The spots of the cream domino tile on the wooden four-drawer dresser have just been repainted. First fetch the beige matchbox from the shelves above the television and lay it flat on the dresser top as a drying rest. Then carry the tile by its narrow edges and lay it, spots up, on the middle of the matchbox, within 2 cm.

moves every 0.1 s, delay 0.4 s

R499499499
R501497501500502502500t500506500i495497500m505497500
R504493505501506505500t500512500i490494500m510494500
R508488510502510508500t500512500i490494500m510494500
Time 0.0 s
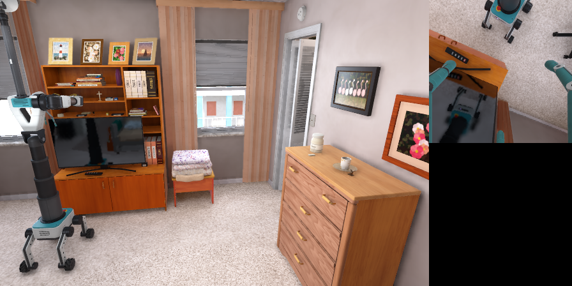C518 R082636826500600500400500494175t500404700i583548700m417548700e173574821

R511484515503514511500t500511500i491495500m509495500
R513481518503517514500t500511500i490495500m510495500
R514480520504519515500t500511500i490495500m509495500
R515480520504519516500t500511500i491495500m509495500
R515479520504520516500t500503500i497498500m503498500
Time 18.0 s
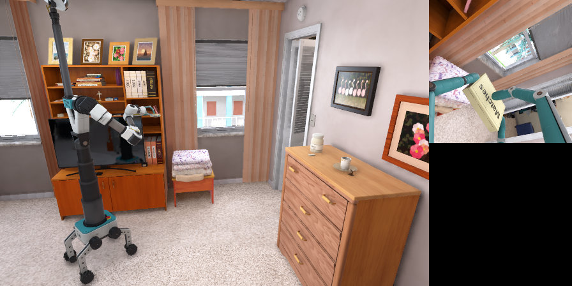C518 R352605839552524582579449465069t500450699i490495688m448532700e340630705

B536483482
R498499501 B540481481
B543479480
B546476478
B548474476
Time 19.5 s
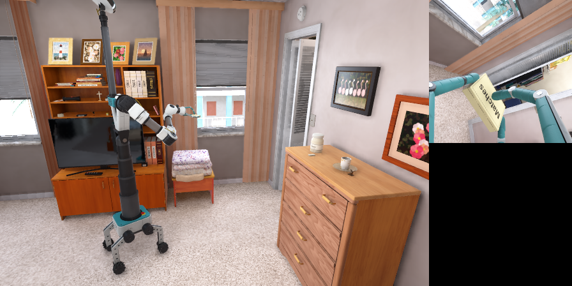C518 R451605831569524568569450448069t500450699i490495688m448532700e410630703

B568464467
B568464467
B569463467
B570464466
B569464466
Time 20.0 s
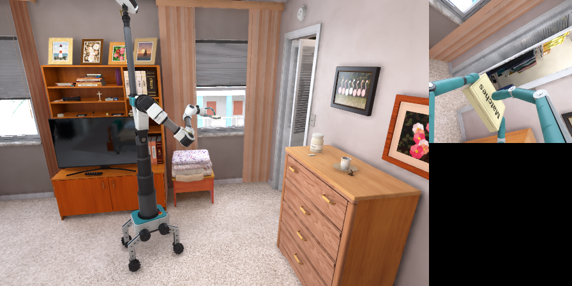C518 R501605819576524560562450440069t500450699i490495688m448532700e445630696

B569464467
B568464467
B567465467
B566465468
B565466469
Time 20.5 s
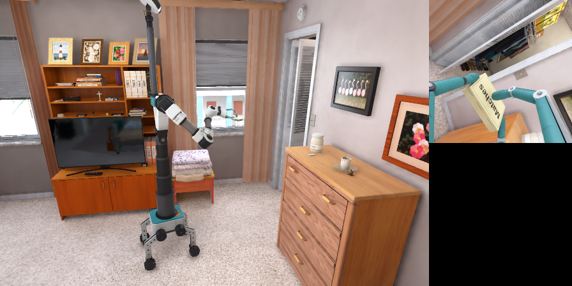C518 R557605797584524549554450432069t500450699i490495688m448532700e481630684

B564467469
B562468470
B560468471
B558470472
B556471473
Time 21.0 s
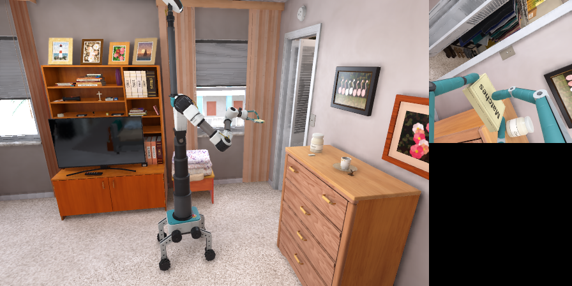C518 R598605775589524540546450427069t500450699i490495688m448532700e514630669

B554473474
B551474476
B548475477
B545477478
B542479479
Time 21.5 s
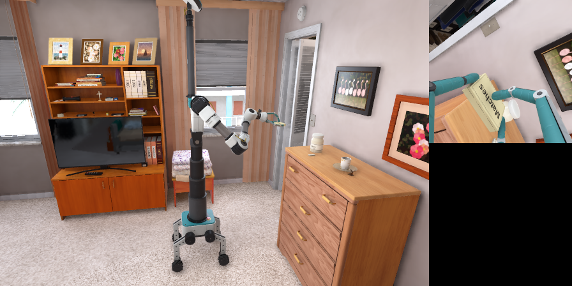C518 R640605746593524529538450422069t500450699i490495688m448532700e542630652

B539480481
B535482483
B532484485
B528486487
B525487488
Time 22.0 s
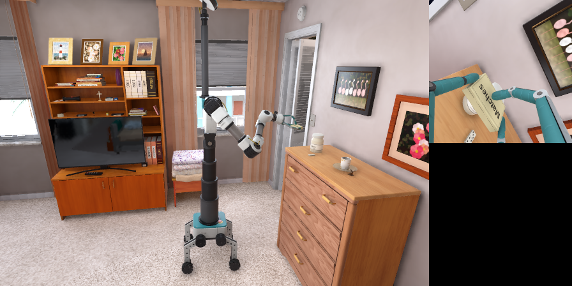C518 R668605722595524521531450419069t500450699i490495688m448532700e563630637

B521489490
B517491492
B513494494
B509496495
B506498497
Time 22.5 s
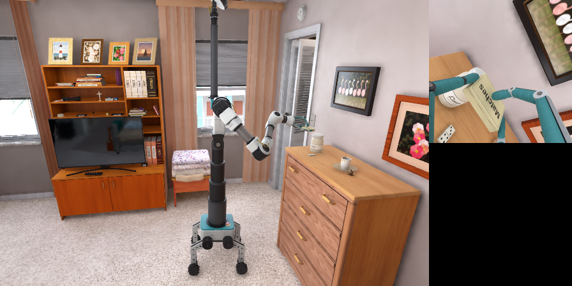C518 R684605707596524517527450418069t500450699i490495688m448532700e576630626

hold
hold
hold
hold
hold
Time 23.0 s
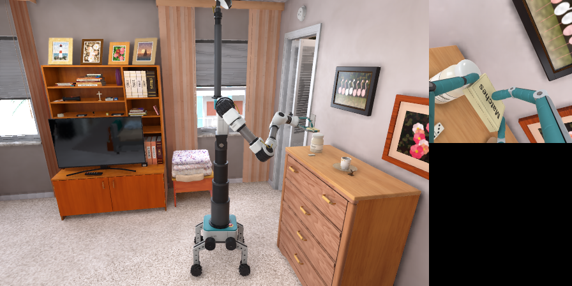C518 R690605701596524515525450417069t500450699i490495688m448532700e581630622

R497502489500498500500
R494506477500496501500
R492515464499494501500e474497451
R493524457499493501500e467495444
R495534454499493501500e461495444
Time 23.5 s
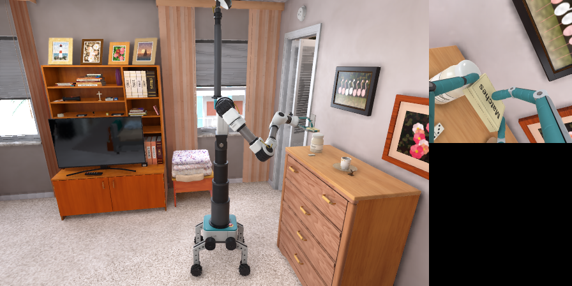C518 R689605701596524515525450417069t500450699i490495688m448532700e581630622

R498540455500493501500e459496450
R499545456500494501500e458495455
R500547456500494501500e460494460
R500547456499495501500e462494465
R500547456499495501500e464494470
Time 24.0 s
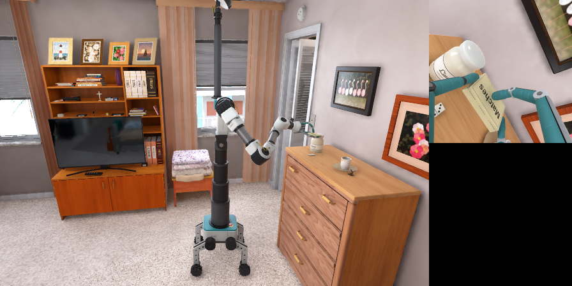C518 R688614687594525522533449420069t500450699i490495688m448532700e572630606

R500546460499495500500e468496477
R500544465499495500500e472499484
R499541474e477504493
R499536484500498501500e483509500
R499528492e488511505
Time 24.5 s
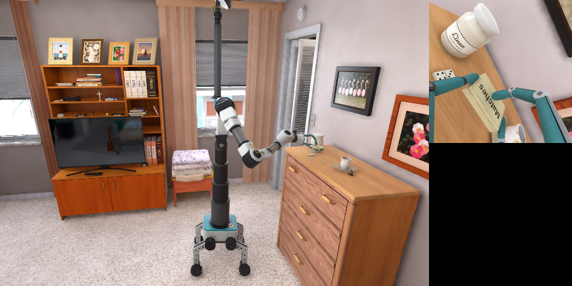C518 R688631671592527529539450423069t500450699i490495688m448532700e556628590

R499521498e491511507
R499516500e493509507
R499512501e495507506
R499508501e496505503
Re498503501
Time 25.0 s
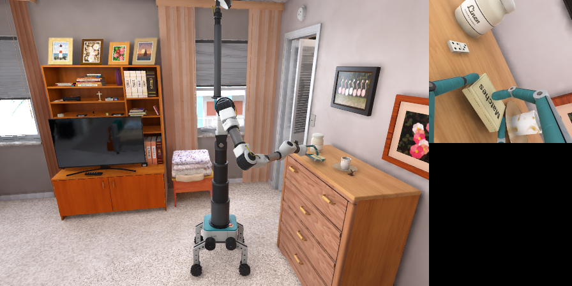C518 R689648661590527533543450425069t500450699i490495688m448532700e548630588

hold
hold
hold
Rt500488500i507504505m492504500
Ri509505505m490506499
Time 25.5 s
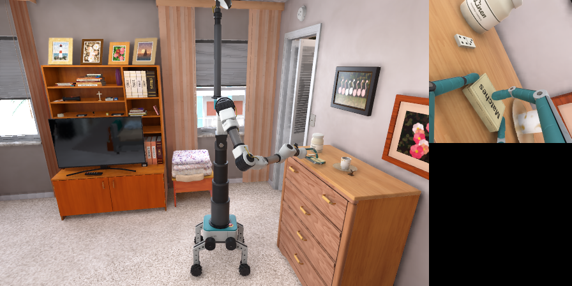C518 R689652661590528533543450425069t500450699i490495688m448532700e546633590

Rt500488500i509505505m490506499
Rt500490499i509505504m492505499
Rt500494500i510505504m497501500
Rt500497500i510505504m499499500
Rt500500501i509505503
Rt500501501i508505502
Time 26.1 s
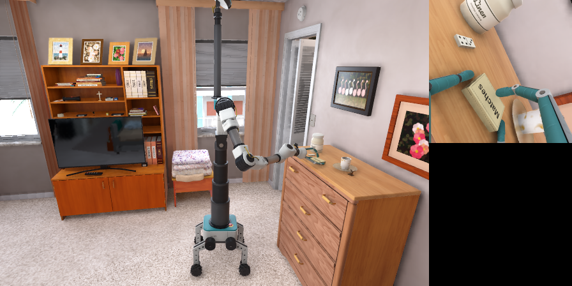C518 R689652661590527533543450425078t500438699i499499693m439537700e546633590

Ri508505501
Rt500501500i507504501
R499499501i508504501
Rt500500499i508504501
hold
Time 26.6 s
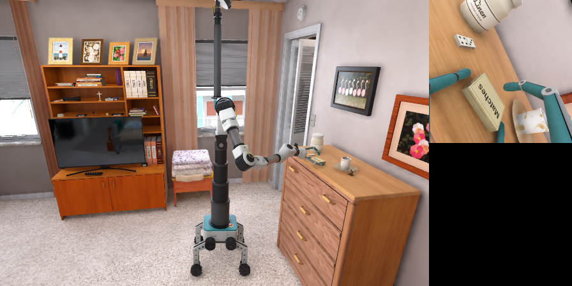C518 R689652661590528533543450425091t500433700i513507698m436537699e546633590

Rt500499500i503502500
R499492501t500505500i504503500m505497500
R499479501t500511500m510494500
R500466504500501502500t500512500m511493500
R500460508501503507500t500512500m511493500e525466480
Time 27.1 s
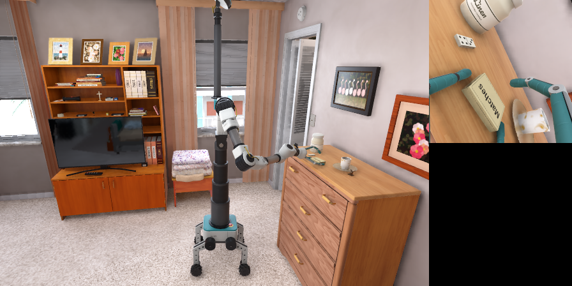C518 R689652661590528533543450425099t500434699i524513700m436537699e546633590

R500465513501506513500t500512500m511494500e534464484
R500476516501509518500t500512500m511494500e540468494
R500488519500511521500t500512500m511494500e543477506
R500493520500511523500t500512500m510494500
R501495521500511523500t500505500m510494500
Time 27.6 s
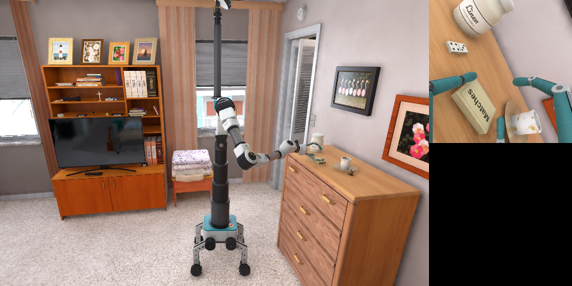C518 R689645661590529532543451424085t500447699i528516700m448530699e550628587

R501495522501511524500t500505500m510494500
R502496522501512524500t500510498i488493497m511493498
R502495521501512524500t500502500i500499500m501500500
R502495521500512524500t500501500i499500500m502499500
R503495521500511523500t500496501i507504501m499501501e543482538
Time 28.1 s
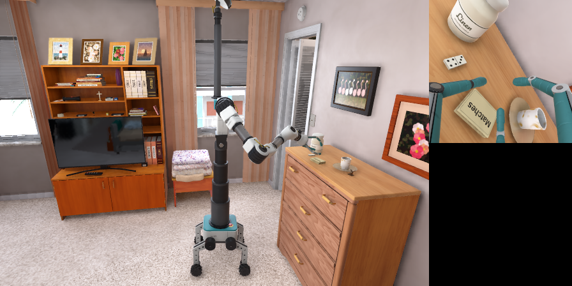C518 R689640667583552521543464418060t500465699i528516700m465521699e566619589

R503495521501511523500e541480539
R503496520501512523500
R503496520501512523500
R504496520501512523500
R504496520501511523500
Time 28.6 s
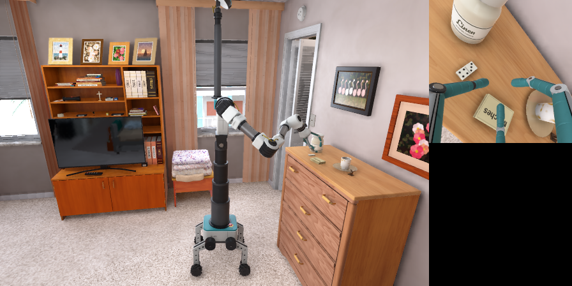C518 R690641674564576510539478411050t500469699i526515699m472516699e584614604

R504496520501511523500
R504497519501511523500
R504497519501512523500
R504502518501511522500
R504511517501510519500
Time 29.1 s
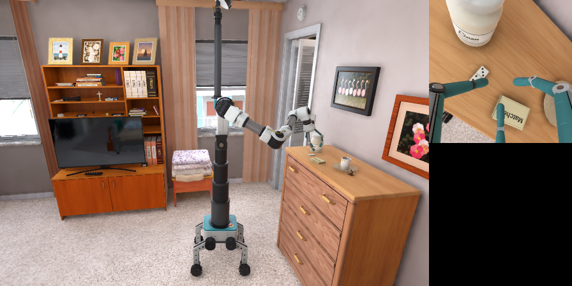C518 R690641681538592502529491405052t500468699i528516699m472516699e599606622

R502520514500508515500
R500527508
R499525504
R498517501
hold
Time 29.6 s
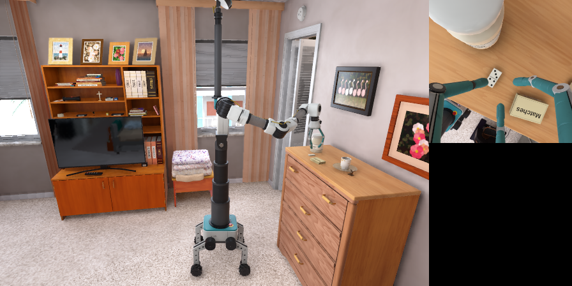C518 R690642688508600500516499401052t500468699i528516699m472516699e608595642

hold
hold
R499499501
hold
hold
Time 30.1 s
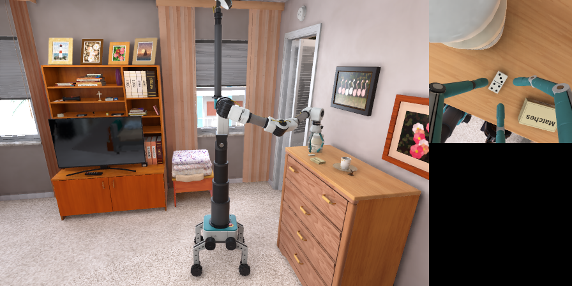C518 R690651690500600500512500401052t500468699i528516699m472516699e609595649

R498506501
R498514500e499503499
R497518500
R498517500
R498515501
R498513501
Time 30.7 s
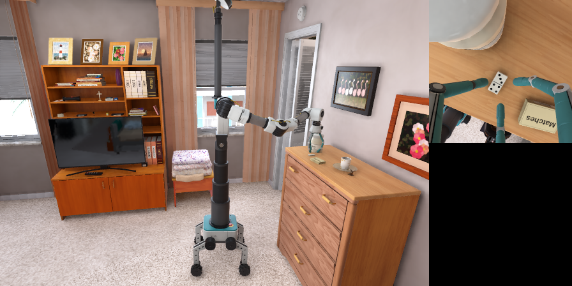C518 R690652690500600500512500401052t500468699i528516699m472516699e609595649

R498509502
R499505501
hold
hold
hold
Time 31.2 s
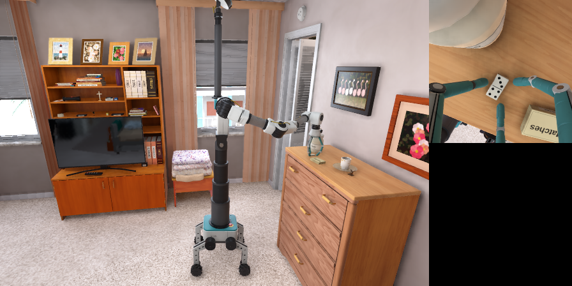C518 R690659689500600500512500401052t500468699i528516699m472516699e608598648

Rt500505500i496498500m504498500
hold
hold
Rt500505500i497498500m504498500
Ri497498500
Rt500505500i497498500m503498500
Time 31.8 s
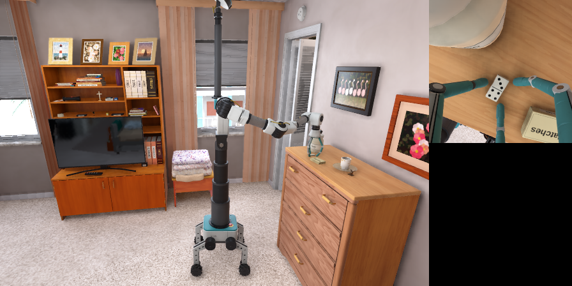C518 R690660689500600500512500401052t500468699i528516699m472516699e608598648

Rt500504500i497498500m503498500
Rt500505500i497498500m503498500
Rt500500501i497498500m503498500
Ri501500500m503498500
Rt500499499m504497500
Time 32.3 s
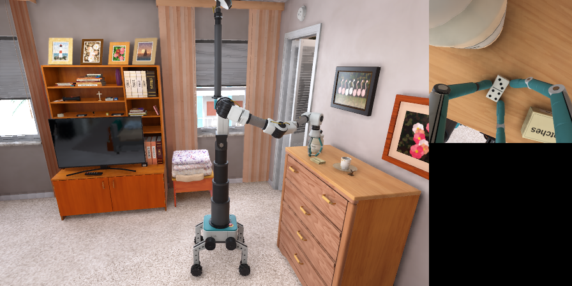C518 R690660690500600500512500401039t500476699i523513699m477513699e608598648

Rt500500499
Rt500504499i498499500m501499500
Rt500509498i492496498m505497498
Rt500510498i491495498m507496498
Rt500508498i494494498m507494497
Ri498494499m504493498
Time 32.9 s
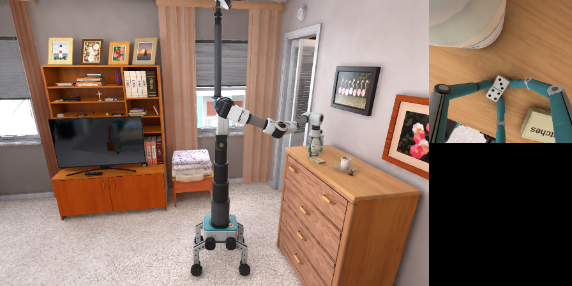C518 R690660689500600500512500401034t500476699i521512699m482511699e608598648

Ri500494499m502493498
Rm501493499
hold
hold
R498493501m500493499
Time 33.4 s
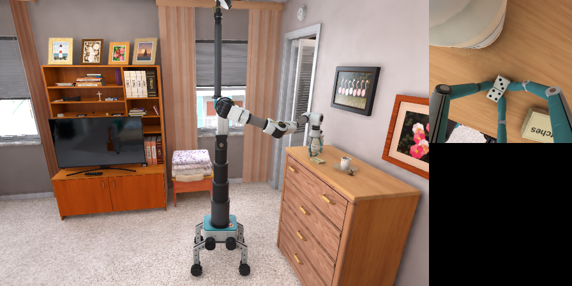C518 R690660689500600500512500401026t500479699i515512698m486511698e608598648

R498486501i496496499m504495499
R498474500
R498467495
R498468481
R498474464i499495499m501495498
R497483448e497496462
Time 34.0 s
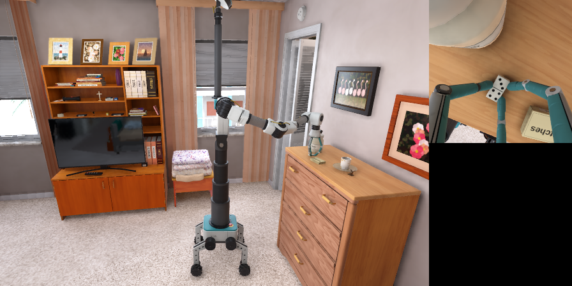C518 R690659689500600500512500401026t500478699i515511698m486511698e608598648

R497490441e494498458
R496494440
R496497446
R496503457
R497508469i500494499m501494500
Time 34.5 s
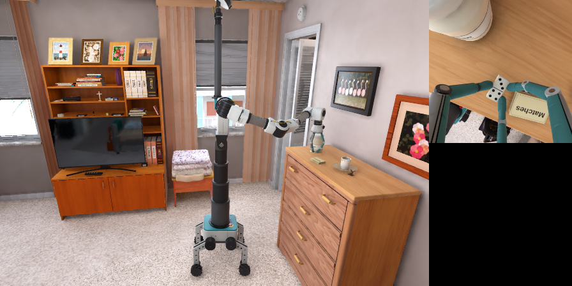C518 R690648680501600500512500401025t500478699i514511698m487511698e608595641

R497508483
Ri498496499m502495499
hold
hold
R498502501
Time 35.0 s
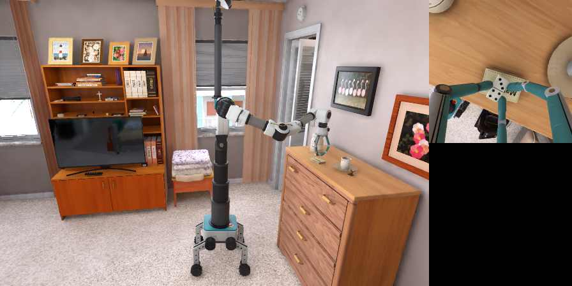C518 R689649660500600500512500401025t500478699i514511698m487511698e605596627

R498506501
R498509501
R498510501
R498511502
R498510502
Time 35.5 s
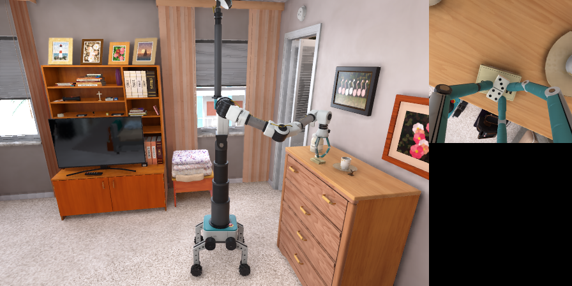C518 R689650658500600500512500401025t500478699i514511698m487511698e604597626

R498507502
hold
hold
hold
Rt500506499i499497499m502496499
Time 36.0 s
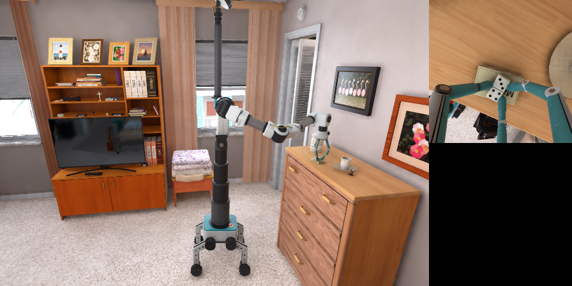C518 R689654658500600500512500401025t500478699i514511698m487511698e603599626

Rt500502500i500499500m501499500
Rt500499500i501500500m499500500
Rt500499500i501501500m498500500
Rt500498500i502501500m498501500
Rt500497500i503501500m497501500
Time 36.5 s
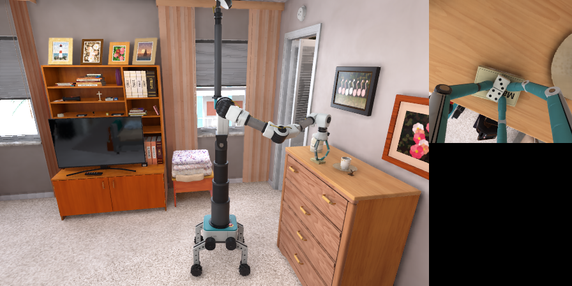C518 R689655658500600500512500401025t500478699i514511698m487511698e603600626

Rt500494500i506502500m493503500
Rt500489500i510504501m489504501
Rt500489500i509503501m490503501
Rt500491500i507502501m493502501
Rt500495500
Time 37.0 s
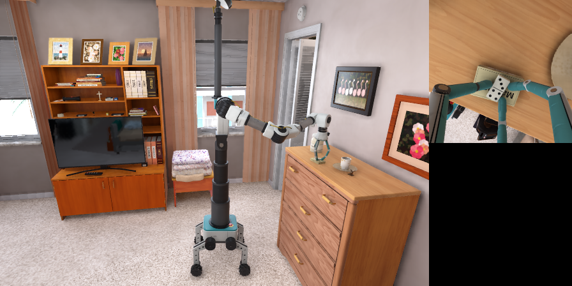C518 R689655658500600500512500401031t500475699i517513698m485513698e603600626

R499494501t500499500m498500500
R498487501t500504499i495497499m504496499
R498476501t500515497i483490495m517489495
R497467501t500524494i472483490m528483490e505484496
R494459501t500499502i507504502m493504502e505476488
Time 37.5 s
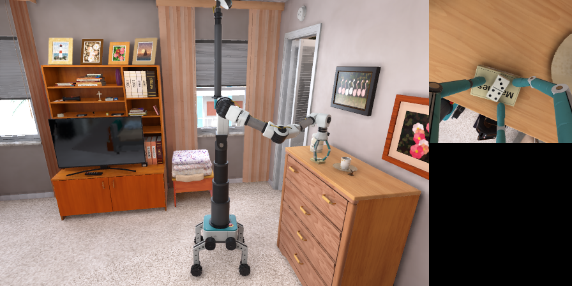C518 R689655658500600500512500401055t500462699i527516699m473517699e603600626

R490454500e504469481
R486455498t500487504e502468476
R484460498e500471477
R487473499e500480484
hold
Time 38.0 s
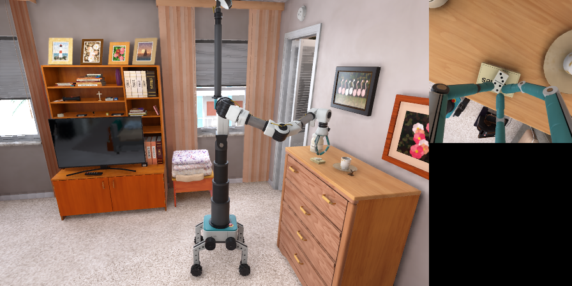C518 R688645658501600500512500401027t500475698i515509696m485508696e604596624

hold
hold
hold
hold
hold
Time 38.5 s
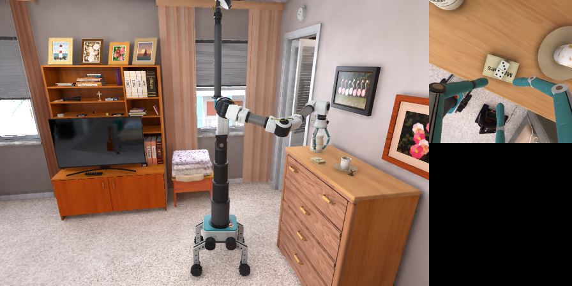C518 R684633657501600500512499401052t500468700i528516700m472516700e605586616

hold
hold
hold
hold
hold
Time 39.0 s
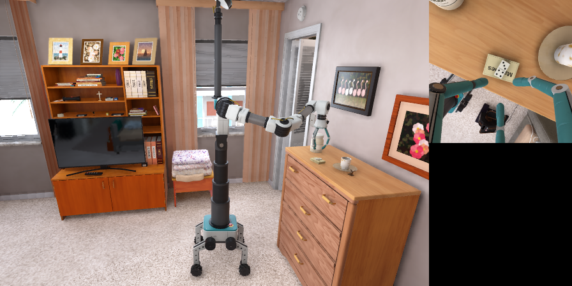C518 R684633657500600500512500401052t500468700i528516700m472516700e605586616

hold
hold
hold
hold
hold
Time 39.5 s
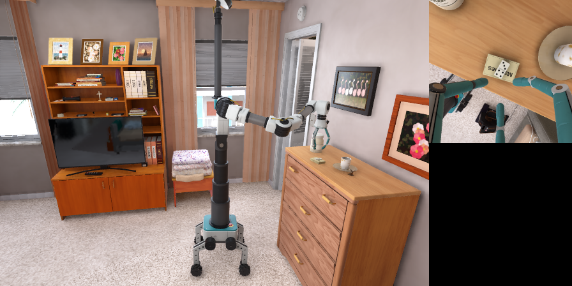C518 R684633657500600500512500401052t500468700i528516700m472516700e605586616

done
